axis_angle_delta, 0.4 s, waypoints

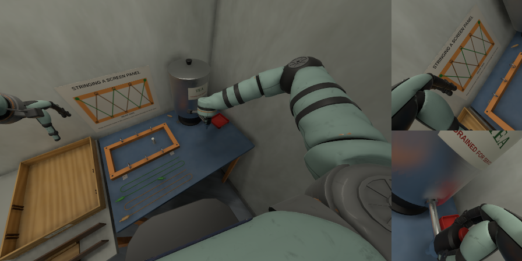R 537 -237 154, 0 -1 -100, 80 -59 1, 35, tips 14 15 104, 20 62 105, 5 63 105. L 469 292 356, 0 0 -100, -100 0 0, 81, tips 13 10 103, 18 -89 104, 3 -90 105. Head -17 49. Camera 93 -22 671, 59 -20 -78, -30 -95 2

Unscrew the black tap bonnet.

right position: -0.1 -0.2 0.0; rotation: 0.01 0.01 1.00 48.6; gripper: 2.1; thumb: 0.0 2.0 -0.5; index: -0.1 -0.8 -0.2; middle: 0.1 -1.1 -0.3
left position: 0.0 -0.1 0.0; rotation: 1.00 0.05 0.04 0.1
